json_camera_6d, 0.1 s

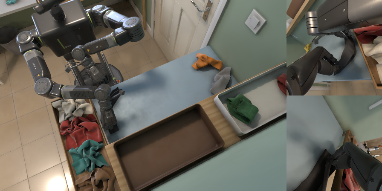R -188 165 1016, -24 52 82, 45 81 -38, 0, tips 15 40 125, 22 51 126, 5 49 126, -12 47 122, -28 49 109. L -244 -56 1040, 12 49 87, -68 -60 43, 0, tips 15 -37 124, 22 -50 126, 4 -49 126, -13 -47 121, -27 -49 109. Base. Camera 1043, -3 -40 -92
{"right": {"position": [-0.188, 0.165, 1.016], "rotation": [0.860, -0.279, 0.428, 0.451, 0.807, -0.380], "gripper": 0.000, "thumb": [0.015, 0.040, 0.125], "index": [0.022, 0.051, 0.126], "middle": [0.005, 0.049, 0.126], "ring": [-0.012, 0.047, 0.122], "little": [-0.028, 0.049, 0.109]}, "left": {"position": [-0.244, -0.056, 1.040], "rotation": [-0.725, 0.640, -0.255, -0.677, -0.596, 0.432], "gripper": 0.000, "thumb": [0.015, -0.037, 0.124], "index": [0.022, -0.050, 0.126], "middle": [0.004, -0.049, 0.126], "ring": [-0.013, -0.047, 0.121], "little": [-0.027, -0.049, 0.109]}, "base": [0.000, 0.000, 0.000]}

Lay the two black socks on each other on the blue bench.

{"right": {"position": [-0.189, 0.168, 1.021], "rotation": [0.860, -0.278, 0.428, 0.450, 0.808, -0.380], "gripper": 0.000, "thumb": [0.019, 0.072, 0.109], "index": [0.019, 0.031, 0.117], "middle": [0.005, 0.040, 0.121], "ring": [-0.012, 0.047, 0.122], "little": [-0.027, 0.050, 0.109]}, "left": {"position": [-0.241, -0.054, 1.050], "rotation": [-0.703, 0.660, -0.266, -0.702, -0.581, 0.412], "gripper": 0.000, "thumb": [0.019, -0.068, 0.110], "index": [0.019, -0.031, 0.116], "middle": [0.005, -0.040, 0.121], "ring": [-0.013, -0.048, 0.121], "little": [-0.028, -0.049, 0.109]}, "base": [0.000, 0.000, 0.000]}
